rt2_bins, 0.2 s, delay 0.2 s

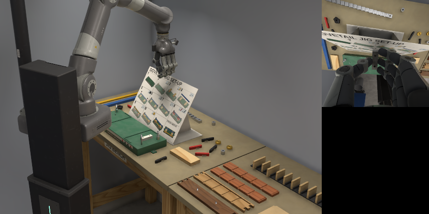R 638 -47 304, 0 -2 -100, -32 -95 2, 12, tips 0 -20 176, 30 16 178, 0 16 178, -30 16 178. Base. Camera -1189 -1150 1053, 78 48 -40, 52 -85 0

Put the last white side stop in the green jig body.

0 114 156 107 127 127 126 255 128 128 128 128 128 128 128 128 128 128 128 128 128 128 128
